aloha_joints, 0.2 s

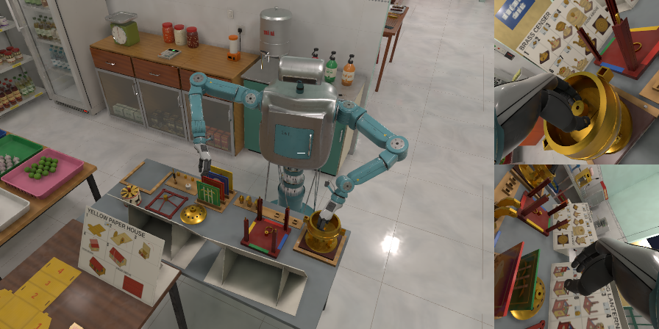R joints 42 102 -55 124 85 -16 -24, 432 -394 247, 38 -13 -92, 68 71 18, 28, tips 15 25 124, 20 68 125, 4 68 125. L joints 90 56 -110 109 46 -39 52, 502 228 128, -1 0 -100, -92 40 1, 36, tips 16 -22 124, 21 -72 125, 4 -73 125. Torso joints 316. Base. Camera 1635 196 1404, -73 -22 -64, -28 96 -1
[1.563, 0.983, -1.928, 1.899, 0.802, -0.674, 0.907, 0.38, 0.016, -0.022, 0.124, 0.021, -0.072, 0.125, 0.004, -0.073, 0.125, 0.728, 1.787, -0.967, 2.167, 1.484, -0.287, -0.424, 0.29, 0.015, 0.025, 0.124, 0.020, 0.068, 0.125, 0.004, 0.068, 0.125, 0.316, 0.000, 0.000, 0.000]

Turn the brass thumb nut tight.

[1.460, 0.923, -1.813, 1.968, 0.586, -1.028, 1.396, 0.37, 0.015, -0.022, 0.124, 0.021, -0.072, 0.125, 0.004, -0.073, 0.125, 0.728, 1.787, -0.967, 2.165, 1.487, -0.287, -0.427, 0.29, 0.015, 0.025, 0.124, 0.021, 0.068, 0.125, 0.004, 0.068, 0.125, 0.316, 0.000, 0.000, 0.000]
